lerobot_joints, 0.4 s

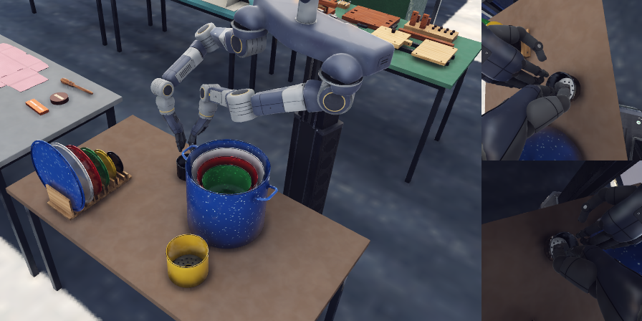R joints 92 67 -116 93 75 -69 -128, 324 -410 173, 38 -27 -88, -60 65 -46, 16, tips 51 86 77, 23 117 119, 4 118 124, -14 118 118, -30 109 99. L joints -56 70 -102 41 74 -66 59, 198 -284 174, -28 39 -88, -66 59 47, 16, tips 51 -87 77, 22 -117 119, 4 -118 123, -14 -118 118, -30 -109 99. Torso joints 706. Base. Camera 1073 947 1345, -50 -58 -64, -79 62 5
{"right_j1.pos": 92.3, "right_j2.pos": 67.2, "right_j3.pos": -116.2, "right_j4.pos": 93.3, "right_j5.pos": 74.6, "right_j6.pos": -68.9, "right_j7.pos": -127.9, "right_grip.pos": 17, "right_thumb_x.pos": 50.8, "right_thumb_y.pos": 86.2, "right_thumb_z.pos": 77.1, "right_index_x.pos": 22.5, "right_index_y.pos": 117.0, "right_index_z.pos": 118.9, "right_middle_x.pos": 3.9, "right_middle_y.pos": 117.8, "right_middle_z.pos": 123.7, "right_ring_x.pos": -13.5, "right_ring_y.pos": 118.3, "right_ring_z.pos": 117.7, "right_little_x.pos": -30.1, "right_little_y.pos": 108.6, "right_little_z.pos": 99.3, "left_j1.pos": -55.9, "left_j2.pos": 69.8, "left_j3.pos": -101.8, "left_j4.pos": 40.5, "left_j5.pos": 73.8, "left_j6.pos": -66.4, "left_j7.pos": 58.8, "left_grip.pos": 17, "left_thumb_x.pos": 50.6, "left_thumb_y.pos": -86.6, "left_thumb_z.pos": 77.0, "left_index_x.pos": 22.0, "left_index_y.pos": -117.0, "left_index_z.pos": 119.1, "left_middle_x.pos": 3.8, "left_middle_y.pos": -118.4, "left_middle_z.pos": 123.5, "left_ring_x.pos": -13.6, "left_ring_y.pos": -118.4, "left_ring_z.pos": 117.8, "left_little_x.pos": -30.1, "left_little_y.pos": -108.8, "left_little_z.pos": 99.1, "t1.pos": 705.7, "forward.pos": 0.0, "left.pos": 0.0, "turn_left.pos": 0.0}

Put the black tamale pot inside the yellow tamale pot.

{"right_j1.pos": 92.5, "right_j2.pos": 67.5, "right_j3.pos": -116.0, "right_j4.pos": 93.8, "right_j5.pos": 74.8, "right_j6.pos": -69.2, "right_j7.pos": -127.7, "right_grip.pos": 17, "right_thumb_x.pos": 50.3, "right_thumb_y.pos": 86.4, "right_thumb_z.pos": 76.5, "right_index_x.pos": 22.6, "right_index_y.pos": 117.1, "right_index_z.pos": 118.9, "right_middle_x.pos": 4.0, "right_middle_y.pos": 117.1, "right_middle_z.pos": 123.9, "right_ring_x.pos": -13.7, "right_ring_y.pos": 117.9, "right_ring_z.pos": 117.7, "right_little_x.pos": -30.1, "right_little_y.pos": 109.1, "right_little_z.pos": 99.2, "left_j1.pos": -55.5, "left_j2.pos": 70.0, "left_j3.pos": -101.7, "left_j4.pos": 41.2, "left_j5.pos": 73.6, "left_j6.pos": -66.7, "left_j7.pos": 59.0, "left_grip.pos": 16, "left_thumb_x.pos": 50.3, "left_thumb_y.pos": -86.2, "left_thumb_z.pos": 76.5, "left_index_x.pos": 21.9, "left_index_y.pos": -116.8, "left_index_z.pos": 119.7, "left_middle_x.pos": 3.8, "left_middle_y.pos": -118.4, "left_middle_z.pos": 123.5, "left_ring_x.pos": -13.7, "left_ring_y.pos": -118.6, "left_ring_z.pos": 117.7, "left_little_x.pos": -30.4, "left_little_y.pos": -109.4, "left_little_z.pos": 98.5, "t1.pos": 669.5, "forward.pos": -0.1, "left.pos": 0.0, "turn_left.pos": 0.0}
